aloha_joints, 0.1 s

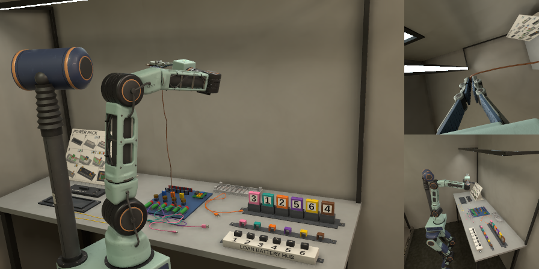R joints 16 1 11 99 99 94 -9, 431 238 1516, 4 98 17, 0 17 -99, 6. Torso joints 360. Base. Camera -633 -887 1644, 73 63 -26, 64 -77 -6
[0.287, 0.018, 0.193, 1.723, 1.730, 1.648, -0.149, 0.04, 0.360, 0.000, 0.000, 0.000]

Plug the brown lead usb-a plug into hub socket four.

[0.288, 0.017, 0.193, 1.724, 1.730, 1.648, -0.149, 0.00, 0.360, 0.000, 0.000, 0.000]
